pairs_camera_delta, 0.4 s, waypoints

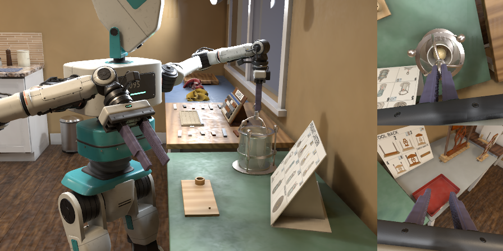R -78 85 954, 52 77 -36, -72 18 -67, 42. L 303 -81 1779, 0 96 27, 13 -27 95, 7. Base. Camera 682, 1 -96 -27

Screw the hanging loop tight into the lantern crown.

R: position x=+0 y=+0 z=+0 | L: position x=+0 y=+0 z=+0 rotation rx=-0.2 ry=+16.1 rz=+4.7 grip=+43 | base forward=+0 left=+0 turn_left=+0.0
